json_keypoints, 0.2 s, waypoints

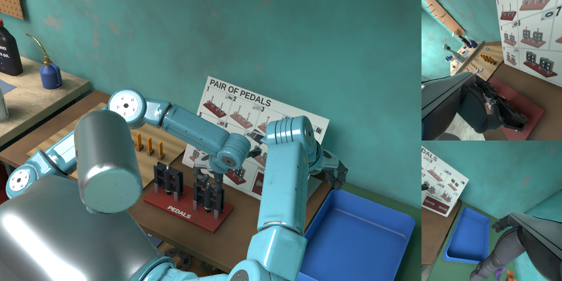R 422 -340 361, 0 0 -100, 97 -26 0, 96, tips 15 -12 123, 21 106 124, 4 106 125. L 494 11 115, 0 0 -100, -8 -100 0, 11, tips 17 -29 107, 18 -66 107, 6 -43 74. Base. Camera -293 -671 1067, 61 52 -60, 66 -75 1
{"right": {"points": [422.0, -340.2, 480.9, 366.0, -325.1, 360.9, 478.1, -355.0, 360.9], "thumb": [15.0, -12.1, 123.1], "index": [21.2, 105.6, 124.2], "middle": [4.0, 106.3, 125.3]}, "left": {"points": [494.2, 11.0, 235.2, 493.2, -4.1, 115.2, 495.5, 26.7, 115.2], "thumb": [17.5, -28.6, 106.7], "index": [17.6, -65.7, 107.4], "middle": [5.9, -43.4, 73.9]}, "base": [0.0, 0.0, 0.000]}

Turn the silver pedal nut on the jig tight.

{"right": {"points": [421.8, -340.2, 481.0, 365.8, -325.2, 361.0, 477.9, -355.0, 361.0], "thumb": [15.0, -12.0, 123.1]}, "left": {"points": [494.2, 11.0, 235.2, 493.5, -2.7, 115.1, 495.3, 25.3, 115.2], "thumb": [17.4, -32.1, 106.7], "index": [17.6, -62.7, 108.4], "middle": [5.8, -43.7, 73.9]}}
